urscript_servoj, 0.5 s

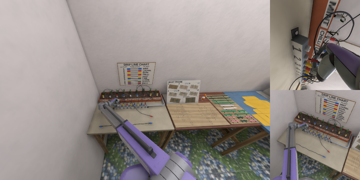R joints -28 73 288 -70 -83 30, 771 157 72, -17 -89 -41, 98 -17 -4, 0, tips 17 36 105, 21 58 104, 7 32 69, -8 29 63, -17 31 55. Torso joints 704. Base. Camera 39 153 893, 74 -17 -64, -23 -97 0
servoj([-0.4945, 1.2670, 0.288, -1.2297, -1.4532, 0.5197])
rq_move(255)
set_thumb([0.017, 0.036, 0.105])
set_index([0.021, 0.058, 0.104])
set_middle([0.007, 0.032, 0.069])
set_ring([-0.008, 0.029, 0.063])
set_little([-0.017, 0.031, 0.055])
set_torso([0.704])
set_base([0.000, 0.000, 0.0000])

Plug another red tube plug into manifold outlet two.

servoj([-0.5025, 1.2507, 0.289, -1.2573, -1.4528, 0.5692])
set_thumb([0.019, 0.049, 0.097])
set_index([0.021, 0.046, 0.097])
set_ring([-0.008, 0.029, 0.062])
set_little([-0.017, 0.031, 0.056])
